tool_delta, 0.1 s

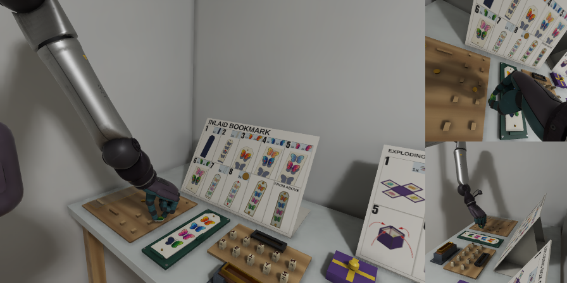R -131 376 588, -13 99 8, 84 7 53, 4, tips 15 33 125, 16 61 126, 7 44 66, -10 41 60, -21 40 54. Base. Camera 423, 1 26 96, 100 -4 0

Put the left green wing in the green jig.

R481499498503503474496t500506498i501494498m500500500r500500500l500499501 B500500500
